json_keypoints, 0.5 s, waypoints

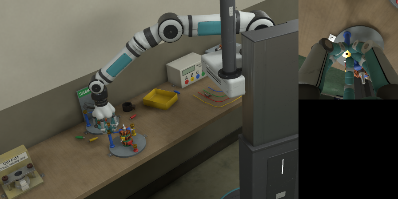R 245 681 109, 1 1 -100, -6 -100 -1, 15, tips 0 -14 145, 11 -3 144, 8 11 145, -8 17 146, -10 -13 144. Base. Camera -1180 729 1078, 84 -16 -51, -26 -95 -14
{"arm": {"points": [244.3, 679.8, 228.8, 246.3, 698.1, 108.9, 244.0, 663.0, 108.7], "thumb": [0.0, -14.0, 145.1], "index": [10.9, -3.0, 144.3], "middle": [8.2, 11.0, 145.1], "ring": [-7.8, 17.3, 146.1], "little": [-9.9, -12.9, 144.2]}, "base": [0.0, 0.0, 0.000]}

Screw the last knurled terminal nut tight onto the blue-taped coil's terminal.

{"arm": {"points": [245.4, 680.1, 229.4, 247.0, 690.8, 109.5, 245.7, 670.8, 109.3], "thumb": [0.5, -3.9, 139.3], "index": [6.0, 1.5, 141.6], "middle": [-5.4, 5.7, 137.8], "ring": [-8.0, -5.5, 135.5], "little": [2.9, -0.6, 134.6]}, "base": [-0.2, -0.2, 0.001]}
